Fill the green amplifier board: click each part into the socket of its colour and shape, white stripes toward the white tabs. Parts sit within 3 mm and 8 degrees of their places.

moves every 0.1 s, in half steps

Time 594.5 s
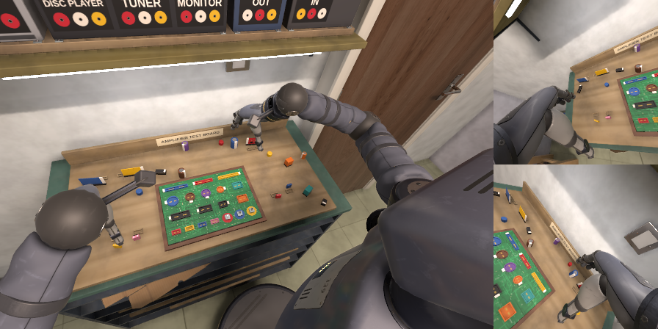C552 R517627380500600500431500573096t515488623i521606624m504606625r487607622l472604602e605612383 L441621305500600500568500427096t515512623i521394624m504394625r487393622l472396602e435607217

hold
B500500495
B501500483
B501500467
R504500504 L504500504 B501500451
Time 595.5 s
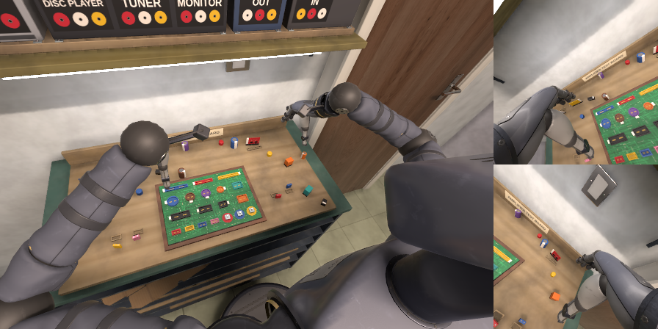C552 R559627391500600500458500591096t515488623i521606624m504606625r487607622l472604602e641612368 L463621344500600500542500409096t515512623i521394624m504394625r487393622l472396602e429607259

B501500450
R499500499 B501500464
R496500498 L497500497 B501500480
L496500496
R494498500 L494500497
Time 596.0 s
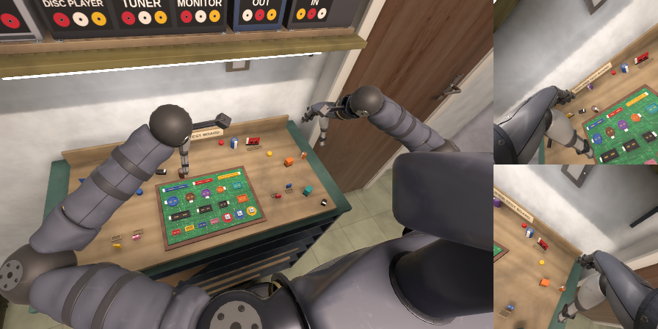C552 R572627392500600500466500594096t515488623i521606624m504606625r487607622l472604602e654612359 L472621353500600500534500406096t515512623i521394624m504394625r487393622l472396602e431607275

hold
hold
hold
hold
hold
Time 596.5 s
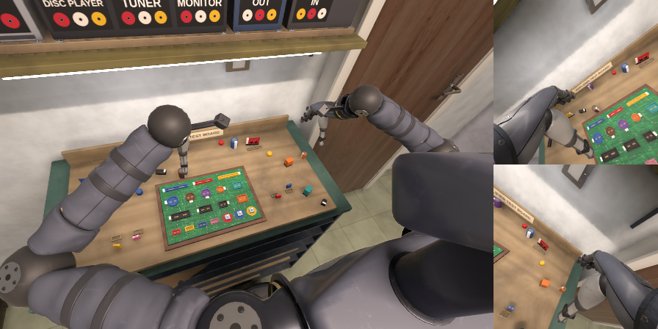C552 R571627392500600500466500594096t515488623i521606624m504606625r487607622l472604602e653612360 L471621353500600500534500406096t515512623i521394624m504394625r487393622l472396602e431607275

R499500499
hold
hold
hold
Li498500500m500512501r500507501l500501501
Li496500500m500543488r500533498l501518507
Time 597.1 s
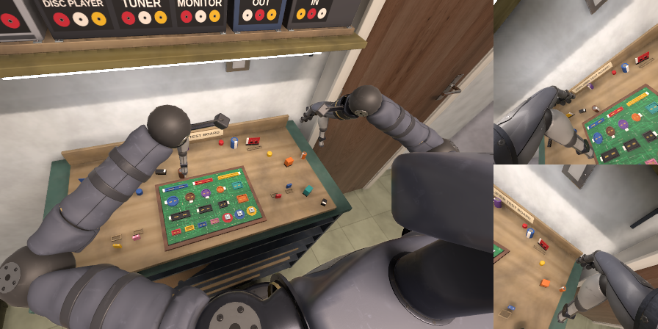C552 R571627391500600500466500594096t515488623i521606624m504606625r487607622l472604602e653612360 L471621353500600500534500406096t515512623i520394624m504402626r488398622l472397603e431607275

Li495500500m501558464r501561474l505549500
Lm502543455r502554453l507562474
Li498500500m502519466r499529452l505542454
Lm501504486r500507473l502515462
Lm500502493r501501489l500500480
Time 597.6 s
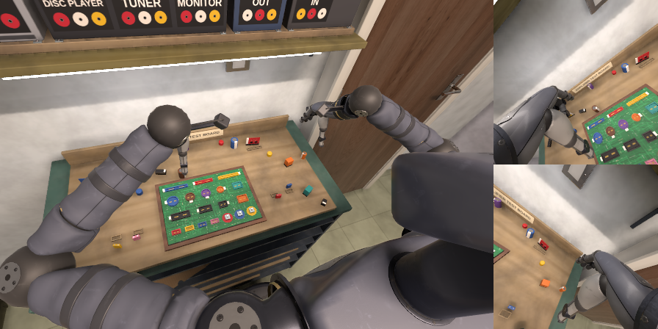C552 R571627391500600500466500594096t515488623i521606624m504606625r487607622l472604602e653612360 L471621353500600500534500406072t515512623i515395624m506456578r489460570l478461565e431607275

Lm500500495r501500495
Rm500499500 Lr501500498
Ri498500500m500488501r500494501l500499500 Lm500500499r501500499l501500499
Ri496500500m500457488r500467498l502482507 Lr500500499
Ri495500500m501442464r502439474l505451500
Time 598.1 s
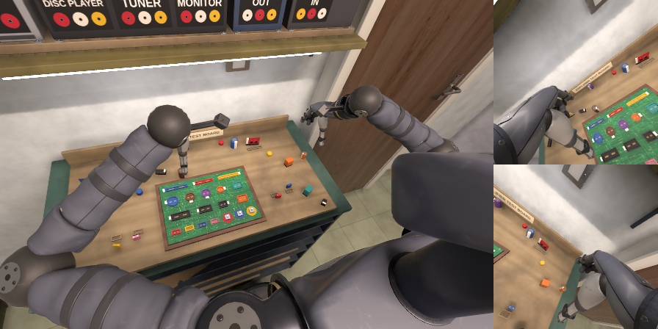C552 R571627391500600500466500594087t515488623i518605624m504575620r487583622l473593607e653612360 L471621353500600500534500406072t515512623i515394624m506456574r490460566l479461560e431607275

Rm502457455r502446453l507438474
Ri498500500m502481466r504471452l505457454
Rm501496486r502493474l503486462
Rm501498493r500499492l501500481
Rm500500495r500500495l501501493
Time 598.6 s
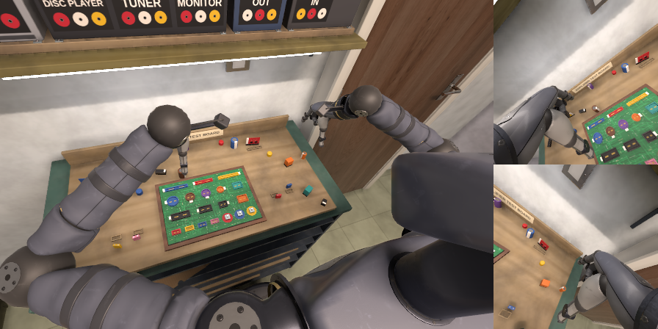C552 R571627391500600500466500594072t515488623i515605624m506543577r490540570l479539562e653612360 L471621353500600500534500406072t515512623i515394624m506456574r490460566l479461560e431607275

R500508500t500507501i500493501r500501495 L500508500t500493502i500507502
R500528500t500512501i500489501 L500528500t500488501i500511501
R499554501t500513501i500487501 L500550500t500489501i500512501
R493576504500498500500t500513500i500487500 L500572500t500489500i500512500
R480584511500492500500t500513500i500486500 L497584506500498500500t500490500i500512500
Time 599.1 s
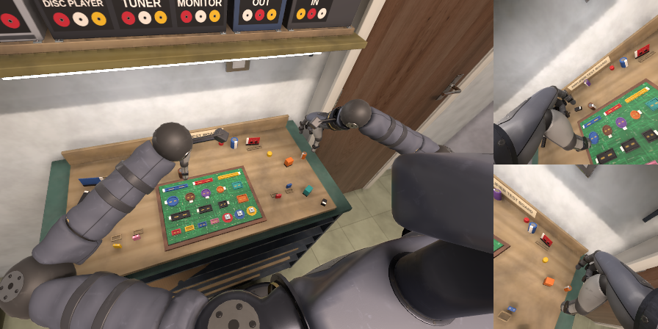C552 R570640392500600500465500594046t515505624i515588625m506544574r490541566l479539560e655617357 L471634353500600500534500406049t515498625i515411625m506456574r490460566l479461560e431611272

R461580523500484500500t500513500i500487500 L495590513t500489500i500512500
R442562535500478500500t500513500i500487500 L489586526500494500500t500489500i500512500
R426536544500472500500t500511500i500488500 L481574545500488500500t500490500i500511500
R420526549501468501500t500509500i500495500 L475556561500484500500t500490500i500505500
R425536545501470501500t500499500 L470536574501482501500t500502500
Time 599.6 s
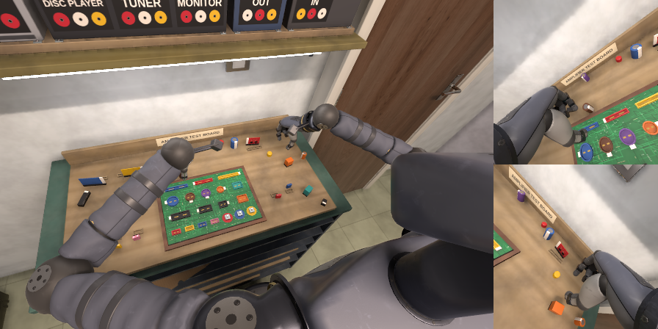C552 R552654403501600499444501583021t515522624i516571625m506544574r490541566l479539560e643624360 L466653365500600499543499410025t515482625i516426626m506456574r490460566l479461560e434620274

R441550536501478501500t500502499i500495499l500500499 L473530571501484501500t500497499i500507499m500500499r500500499l500500499e521514546
R464560523501486501500t500501500i500498500l500499500 L481538550501488501500t500496500i500502500m501500500r500499500e516510532
R484558509501492501500t500503500i500498500l500499500 L490542528t500494499i500504499m500500499
R496542501t500508499i500494499m500500498r500500498l500500499e500512494 L497536511501496499500t500499500i500498500m500500501r500500501
R499526499t500501500i500499500m500500501r500499500l500501500 L499524501t500499500
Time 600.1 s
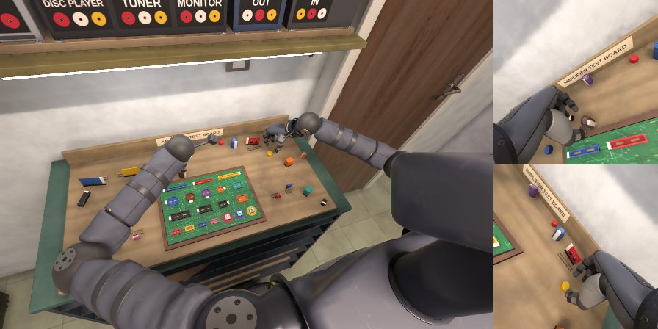C552 R545668407500600500436500577014t515526624i516566625m506544573r490540565l479539559e636629361 L463663375501600500550499413021t515479624i516429625m506457574r490460566l479461559e438624281

R500514500t500505499i500495499m500500499r500500499l500501499 L499514499
Rt499498501i499503501m500500501r500500501l500500501 L500506500i499500500
R500502500t500498501
hold
hold
R500498500
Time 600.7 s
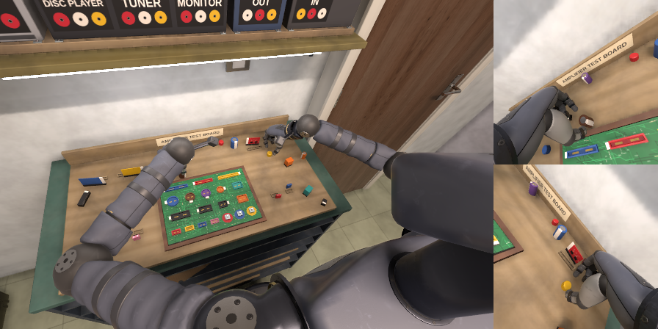C552 R545669407500600500436500577017t515524625i515569626m506544574r490540566l479539560e636629360 L463664375501600500550500413021t515478624i515428625m506457575r490460567l479461559e438625281

hold
hold
L500516500501496501500
L500532500501494501500
L501534499500496500500
L500524500
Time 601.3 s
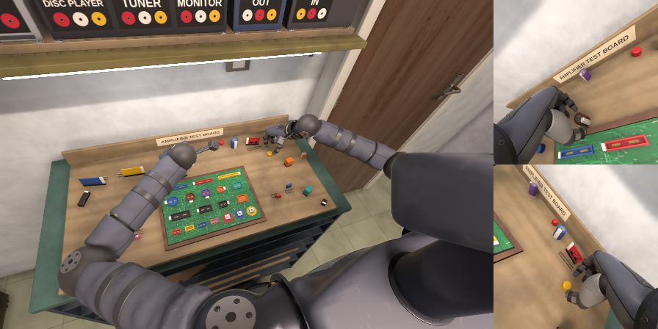C552 R545669407500600500436500577017t515524625i515569626m506544574r490540566l479539560e636629360 L463670375500600500553500415021t515478624i515428625m506457575r490460567l479461559e439627281

L500512500
L501504499
hold
hold
Lt499496500i500503500
Li500504500
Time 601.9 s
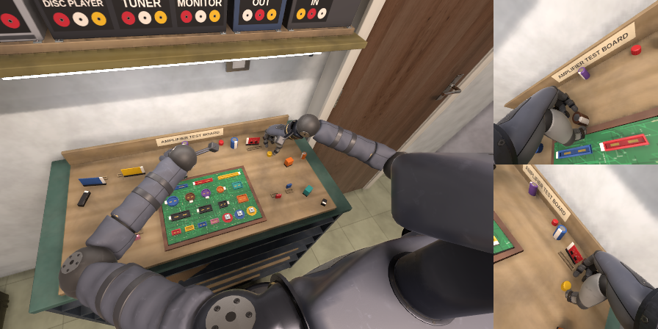C552 R545669407500600500436500577017t515524625i515569626m506544574r490540566l479539560e636629360 L463671374500600500553500415020t515478624i515429625m506457575r490460567l479461559e439628280

Lt500495500
Lt500496500i500504500
Lt500496500i500504500
Lt500496500i500504500
Lt500496500i500504500
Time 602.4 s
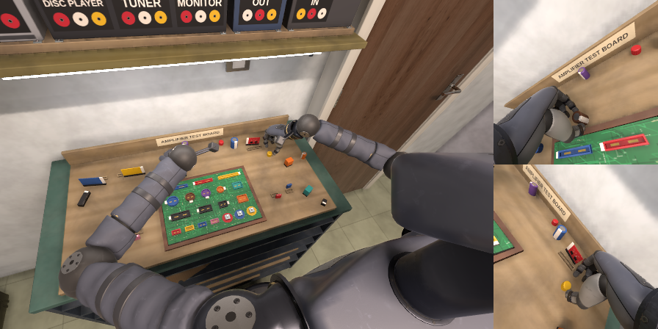C552 R545669407500600500436500577017t515524625i515569626m506544574r490540566l479539560e636629360 L463671374500600500553500415011t515471625i515434625m506457575r490460567l479461559e439628280

Lt500498499i500503499m500500499r500500499
Lt501494498i501507498m500500497r500500497l500500499
Lt501489497i502510497l501500497
Lm500500497r500500497
Lt501489497i501510497m500500497r500500497l501499497
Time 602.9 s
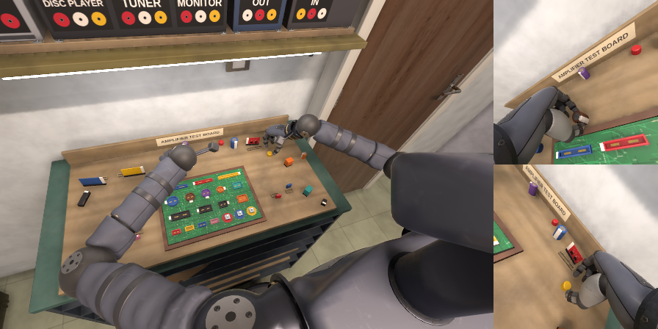C552 R545669407500600500436500577017t515524625i515569626m506544574r490540566l479539560e636629360 L463671374500600500553500415009t515470624i516435625m506456571r490460563l479461557e439628280

Lm500500497r500500497
Lt501493498i501507498m500500497r500500497l500500498
Lt500496499i500504499m500500497r500500497l500500498
L500496500m500500497r500499498l500499498
L501476499l500499499
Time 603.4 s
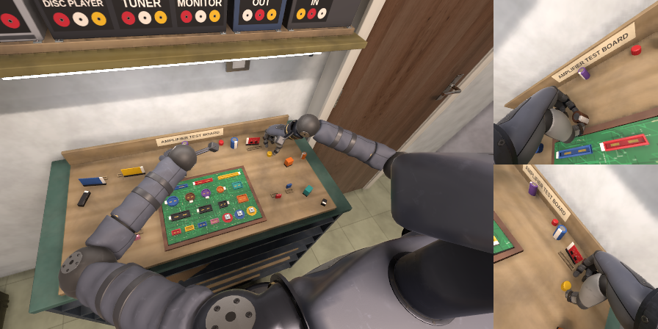C552 R545669407500600500436500577017t515524625i515569626m506544574r490540566l479539560e636629360 L463670374500600500553500415010t515471624i515435625m507456566r490460559l479460553e439627281

L502458496500504500500i501504499r500498500
L505456485499518501500
L509464475500530500500
L512476469500534500500
L514488468500536500500
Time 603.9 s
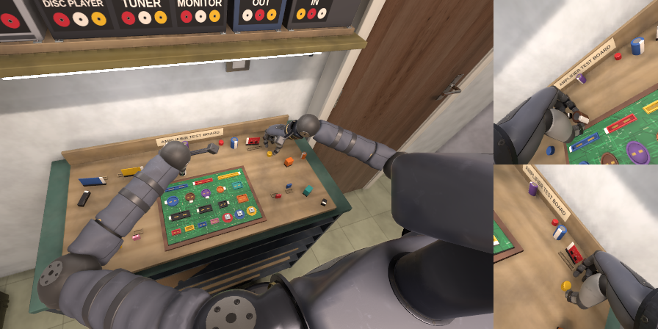C552 R545669407500600500436500577017t515524625i515569626m506544574r490540566l479539560e636629360 L465661369499600500533500406010t515471624i515435625m507456566r490458559l479459553e435623276

L515496469499538499500
L514498471499538499500
L512498469500538500500
L514500468500538500500
L514500468500536500500
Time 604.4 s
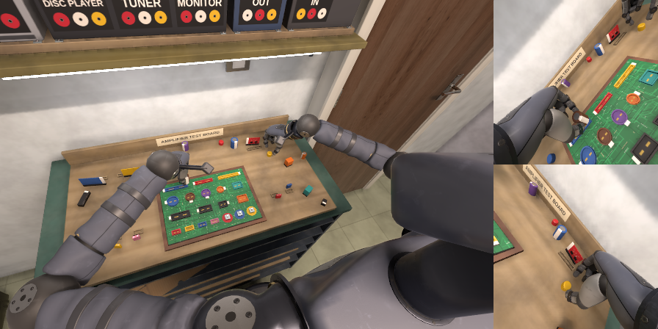C552 R545669407500600500436500577017t515524625i515569626m506544574r490540566l479539560e636629360 L469661361499600500497500400010t515471624i515435625m507456566r490458559l479459553e432619266

L512502469500536500500e488480470
L514502471499538499500
L514502471499536499500
L514506474500532500500t501496499m500500501l500500501
L509510478500528500500
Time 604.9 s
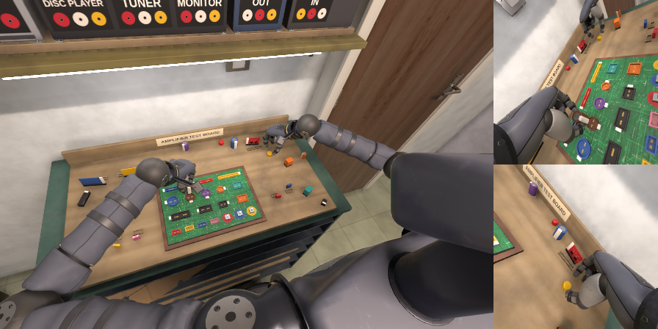C552 R545669407500600500436500577017t515524625i515569626m506544574r490540566l479539560e636629360 L473662353499600500465500406010t515471624i515435625m507456566r490458559l478459554e429615259

L506516483499518499500
L503518492499510499500
L502516496500504500500
L500508500
L500502500
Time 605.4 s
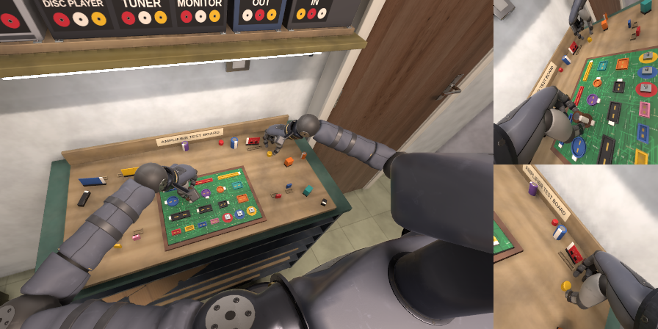C552 R545669407500600500436500577017t515524625i515569626m506544574r490540566l479539560e636629360 L473665351500600500459500409010t515471624i515435625m507456567r490458559l478459554e429616257

hold
hold
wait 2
R500514497 L501504501
R500528494 L501508501500498500500
R502528496 L500512500
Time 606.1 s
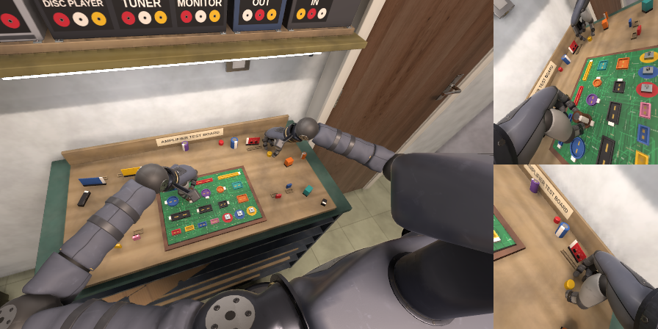C552 R545673406500600500436500577017t515524625i515569626m506544574r490540566l479539560e636631360 L473666351500600500460500409010t515471624i515435625m507456567r490458559l478459554e429616258

R501520499 L500514500
R500510500
L500502500
hold
hold
R500502500t500507500i500494500 Lt500497500i500502500
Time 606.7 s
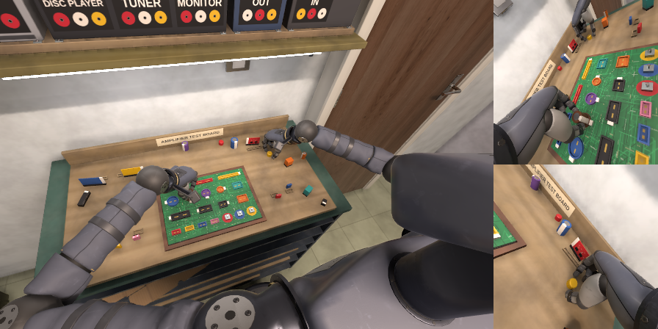C552 R545675406500600500436500577018t515524625i515569626m506544574r490540566l479539560e636632359 L473668351500600500460500408010t515471624i515435625m507456567r490458559l478459554e430617257

Lt500499500i500500501
Rt500507500i501494500 Lt500502500i500499500
Rt500507499i501493499 Lt500503500i500498500
Rt500507499i501494500
Rt500508499i500495500 L500496500i500499500
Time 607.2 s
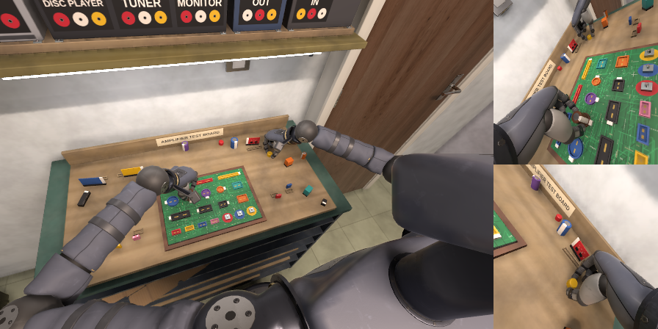C552 R545674406500600500436500577009t515529625i516561626m506544574r490540566l479539560e636632359 L473668351500600500460500408014t515474624i515433625m507456567r490458559l478459554e430617257

Rt500507498i500497499 L500476500t500502500i500499500m500500502r500501503l500501502
Rt501511497i501493497m500500498r500500498l500500498 L501460504m500502504r500502503l500501504
R501504501t502514496i502489496m500500497r500500497l501500497 L509470522m500502504r500502504
Rm500500497 L519490535500502500500i499499500m500501503r500501503l501501503
Rt501514496i502488496m500500497r500500497l501501497 L515502527m500500502l501500502
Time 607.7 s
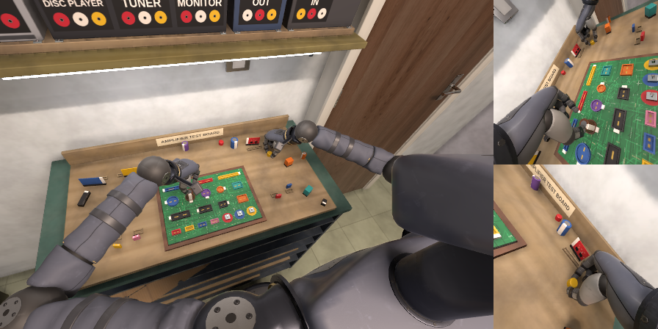C552 R545675406500600500436500577006t515531625i516560625m506544571r490540563l479539557e636632359 L475662355500600500459500409015t515475624i515431625m507458571r490460564l478461558e430617262

Rm500500497r500500497 L505512512i500499500r500500502
L500522503m500499502l500500501
Rm500500497r500500497l500500498 L500532500
L500542500
Rm500500497r500501497l500500498 L499550499m500499501
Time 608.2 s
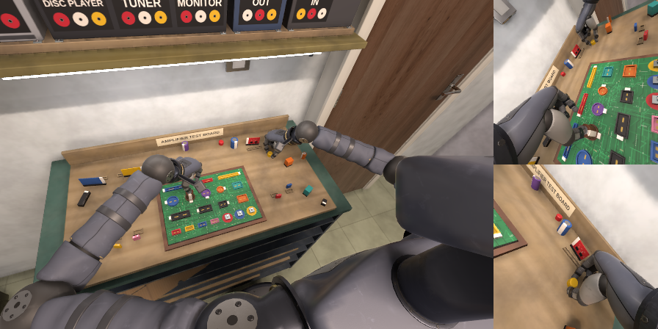C552 R546674406500600500436500577006t515531625i516560625m506544567r491540559l479540554e636632359 L476663357499600501459501409018t514477624i515430625m507457573r490460566l479461560e431618264

L499552499t501499501
Rm500500497l500501498 L496548498
Rr499501499 L496524498t503499502
L496500498t503499502
Rm500501499r499501499l500501499 L499486501
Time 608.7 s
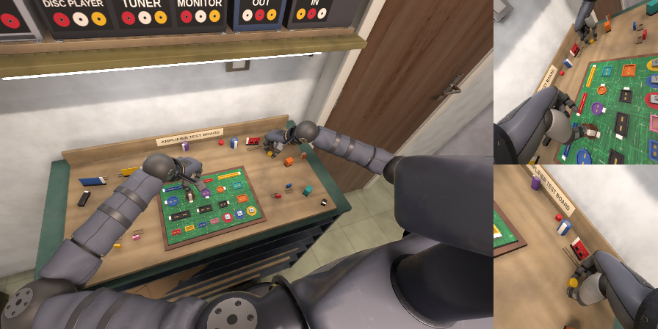C552 R545675406500600500436500577007t515530625i516560625m507544564r490542557l479541551e636632359 L476663357499600499459498409016t515475625i515430625m507457574r490460566l479461560e431618264

L500478500
L501482499t500500499
L500492500t499500499
hold
hold
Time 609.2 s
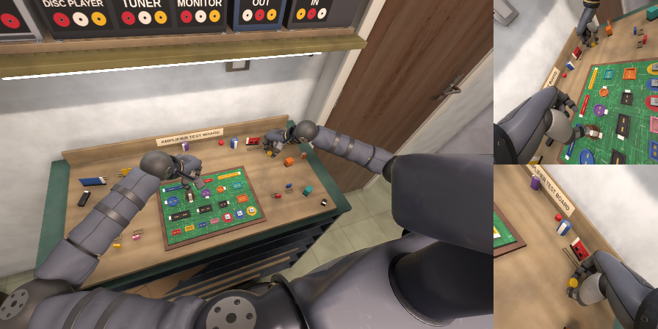C552 R545675406500600500436500577007t515531625i516560625m507545563r490542556l478542551e636632359 L476660357500600500459500409017t516475624i515430625m507457574r490460566l479461560e430617264

R500480500 L486488505501494499500t500496500i500504500
R497456491500496500500 L470476509501488499500i500505500
R487442463500488500500 L448474515501478499500t500496500i500505500e493480490
R479446430500480500500 L431482517501470499500t499496500i500505500
R472460408500472500500 L423490520504468499500t500498500i500503500
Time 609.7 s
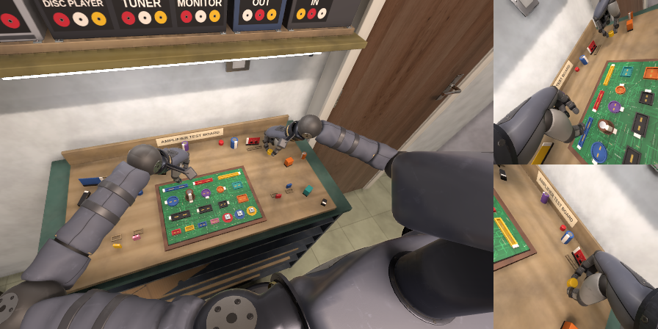C552 R543664399500600500430500571007t515531625i516560625m507545563r490542556l478542551e637628360 L466655360501600501474501404009t515471624i515436626m507457574r490460566l479461560e429614262

R470478400500468500500 L419494521504466499500t500494498i501507498m500500499r500499499l500500498
R468492396500468500500 L418496524503466500500t500499500i500502500m499500500r500499500l501500500
R468498396499468499500t502513496r500501499e489504502 L420498523504466502500t500496499i500505499m500500499l500500499
R467500394499466499500 L421502521504466502500t500502501i500498501m500500501l500500501
R467500394499466501500 L420504523504466502500t500501501
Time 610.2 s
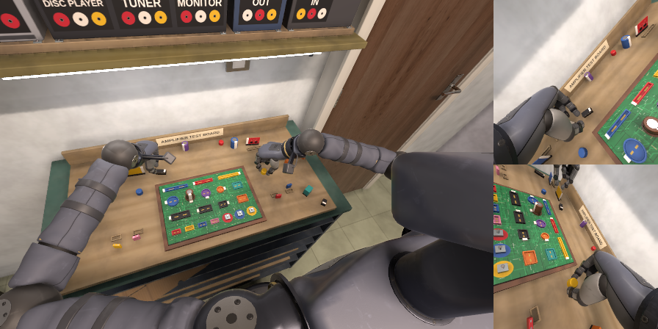C552 R534661370501600501412500547007t515531625i516560625m507545563r490543556l478542551e635630360 L443655366500600505505505400002t515467624i516441625m507457573r490459565l479461559e429613261

R467504394499468501500 L420506523504466502500
R468506398500468500500 L423508523504466502500
R472508408500472500500 L431514520504470502500i499499500
R477512426499478499500 L444522516504476502500
R485518451497484500500 L466526510501484501500
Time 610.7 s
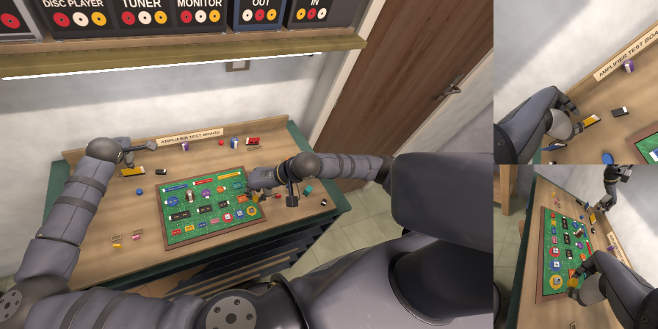C552 R527663345500600501402500521007t515531624i516560625m507545563r490543556l478542551e626634360 L424658371498600508533508406006t515468625i515438625m507457574r490459566l479461560e430616264

R494522476499492501500 L484526504501492501500
R500518492 L497518500
R500510497 L501508499
L500502500500500500500
L500502500
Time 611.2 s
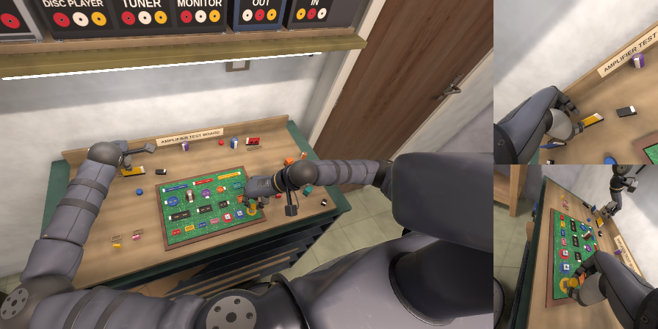C552 R526667341500600500402500518007t515531624i516560625m507545563r490543556l478542551e625637359 L422662372497600508537509407006t515468625i515438625m507457574r490459566l479461560e431617265

hold
hold
hold
R500502500500500497500 L503518500e500500500
R497506500500500494500 L504536502
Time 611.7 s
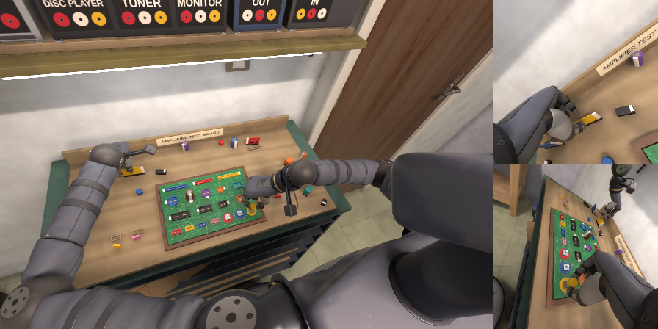C552 R526667341501600500402501518007t515531624i516560625m507545563r490543556l478542551e625637359 L422665372497600508537509407006t515468625i515438625m507457574r490459566l479461560e431617265

R497512500 L503534503
R499516499 L501524501
R501512499
hold
L500500500
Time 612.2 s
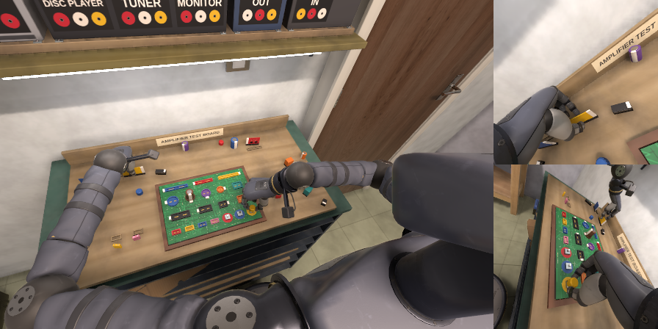C552 R525670341502600500402502518006t515531624i516560625m507545563r490543556l478542551e624637358 L423669372497600508537509407006t515468625i515438625m507457574r490459566l479461560e431619265

hold
hold
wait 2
R500500500t502509498i501491497 Lt500495500i501504500
Rt500503499i500497499 L500502500t500494500i501505500
Rt500499500i500501500 Lt500494500i501505500
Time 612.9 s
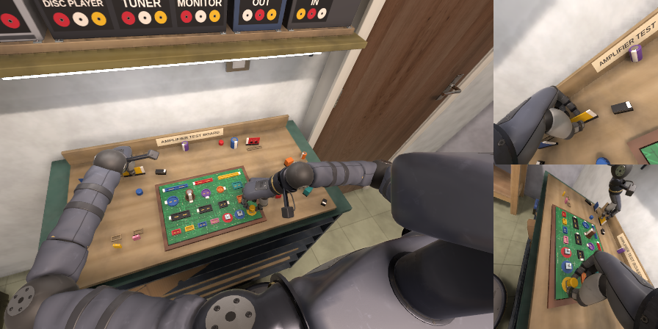C552 R525670341502600500402502518007t516531624i516560625m507545563r490543556l478542551e624638358 L422669372497600508537509407001t515465625i516441626m507457574r490459566l479461560e431619265

Rt500498500i500502500 L500500500t500494500i500505500
Rt500497500i500503500 Lt500495500i500505500
R501494499t500497500i500503500 Lt500495500i501505500
R501478499i500503500m500500501r500500501 Lt500496498i501504498
R499466501t500499500i500503500m500501503r500499502l500499501 Lt500493497i501506497m500500497r500500498l500500498
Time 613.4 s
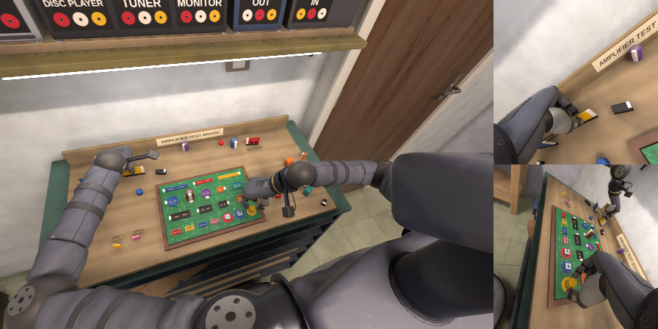C552 R526668341502600500402502518013t515527624i516565625m507545563r490543556l478542551e624637359 L422669372497600508537509407000t515460625i517446626m507457574r490459566l479461560e431619265

R480476505500498503500i499502500m500500506r500498506l501498505 Lr500500497l501500497
R466492507m500500506r500499504l500499504e473494506 Lt501492498i501507498m500500497
R472504505500500503500r500499506l501499506e479498503 Lt501493498m500500497r499500497l501499497
R489510502r500499505 Lm500500497r499500497
R499520501m500500502l501499504
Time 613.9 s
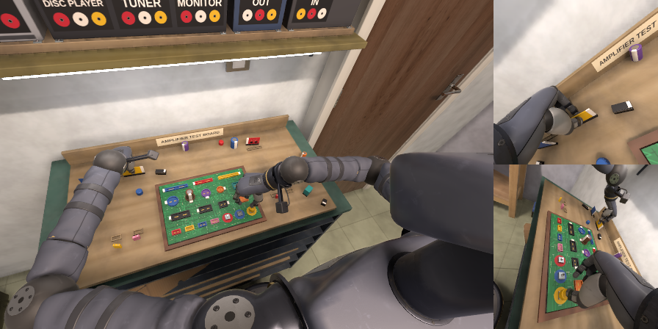C552 R520665342500600500402500517015t515526624i515567625m507545570r490540564l479539558e619635360 L422669372497600508537509407000t515458624i516446626m507457569r490459561l479460555e431619265

R503530500r500500502 Lm500500497r500499498l500499498
R503540500m500500502
R501544501
R501546501m499500501
R497502506t501498501i500501500m499499501
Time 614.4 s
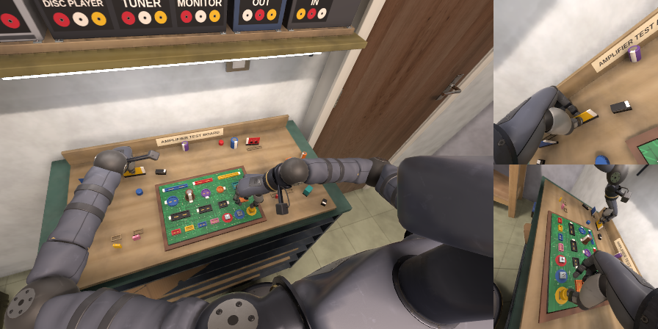C552 R520666342500600501401500517014t514527623i515567625m506545572r490540566l479539559e619636360 L423669372497600509537509407000t515458624i516446626m507457566r490459559l479459553e431619265

Rt502498502
Rm500499501
Ri500501500m500499501
hold
Rt500501500i500499500m500500501
